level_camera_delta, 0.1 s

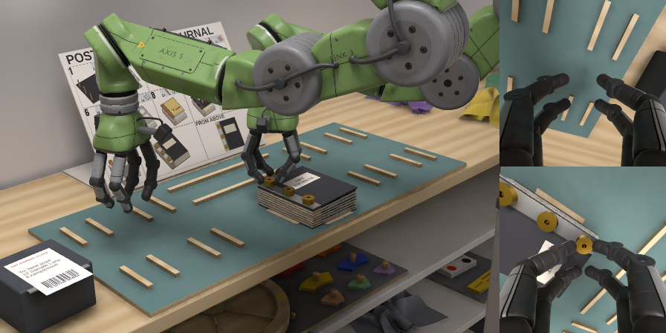R 33 558 1315, 0 100 0, -97 0 23, 17, tips 19 -14 146, 18 19 147, -18 10 145, -18 -9 145. L -210 516 1132, 0 100 0, -48 0 -88, 32, tips 18 24 147, 18 -24 146, -18 -24 147, -18 24 146. Base. Camera 626, -1 38 92, 100 2 0

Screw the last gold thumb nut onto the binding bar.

R506501496500549500484t500506497i500490497m500496498r500504498 L500500500500500500500t500499500i500499501m500500500r500499500 B500500500
